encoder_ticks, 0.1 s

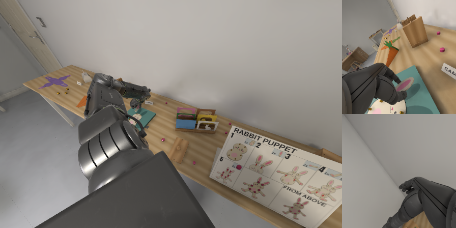R joints 53 72 -23 128 41 -62 129, 541 -278 547, 75 63 -21, 65 -76 5, 81, tips 13 -10 103, 18 89 104, 3 90 105, -11 90 102, -24 88 86. L joints 17 85 -58 64 63 -61 130, 253 746 63, 10 8 -99, 65 -76 0, 8, tips 13 -26 104, 13 -56 105, 5 -38 53, -9 -36 47, -18 -35 43. Torso joints 758. Base. Head 56 46. Camera 97 68 669, 39 58 -72, 83 -56 0
2647,2867,1783,3507,2515,1348,3516,81,13,-10,103,18,89,104,3,90,105,-11,90,102,-24,88,86,2236,3020,1384,2779,2759,1354,3525,8,13,-26,104,13,-56,105,5,-38,53,-9,-36,47,-18,-35,43,758,0,0,2048,2686,2572

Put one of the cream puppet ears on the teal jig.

2647,2867,1783,3507,2515,1348,3516,81,13,-10,103,18,89,104,3,90,105,-11,90,102,-24,88,86,2236,3015,1383,2772,2757,1356,3524,0,14,-42,99,15,-40,100,5,-38,53,-9,-36,47,-18,-35,43,758,0,0,2048,2684,2572
